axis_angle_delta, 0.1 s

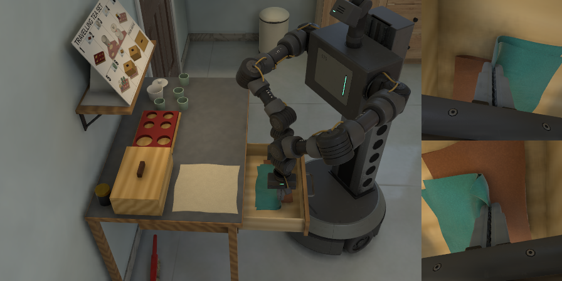R 407 57 682, 0 0 -100, -85 53 0, 2. L 490 193 682, 0 0 -100, 85 -53 0, 2. Base. Camera 1184 1132 2083, -29 -67 -68, -89 45 -6

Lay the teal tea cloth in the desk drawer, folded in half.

right position: -0.9 0.6 -0.9; rotation: 0.24 0.67 -0.70 0.1; gripper: 0.4
left position: -0.8 0.5 -0.9; rotation: 0.87 -0.46 -0.17 0.1; gripper: 0.5
base: 0.0 0.0 0.0
